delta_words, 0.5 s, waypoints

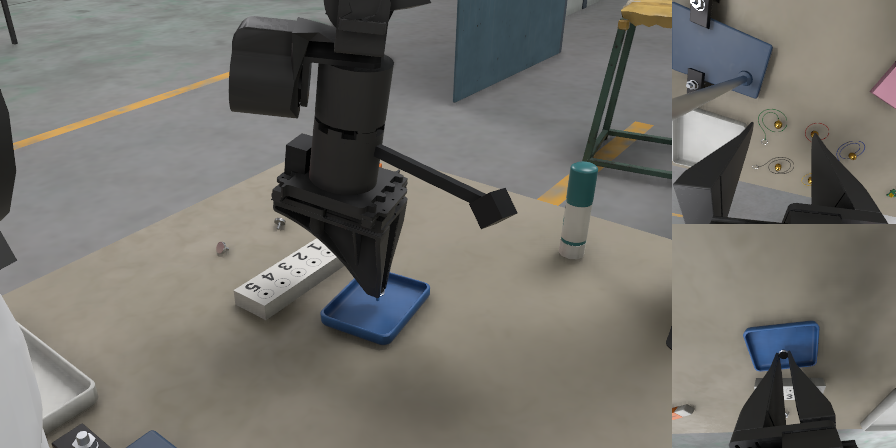R 24 345 510, -13 99 5, -43 -1 -90, 12. L -273 253 193, 1 100 -1, -52 -1 -85, 75. Camera 376, -2 49 87, 100 4 0

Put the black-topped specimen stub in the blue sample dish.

R left 1 down 7 tipaway 0 open 21 L right 0
